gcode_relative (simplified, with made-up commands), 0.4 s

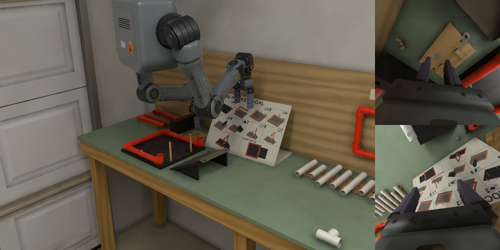R 463 -18 280, 0 0 -100, 0 100 0, 94. L 404 344 64, 0 -1 -100, -67 -74 0, 34. Base. Camera -586 -1528 873, 41 84 -36, 89 -45 -4

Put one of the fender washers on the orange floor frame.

T2 G91 G1 X-0.8 Y0.2 Z-6.1
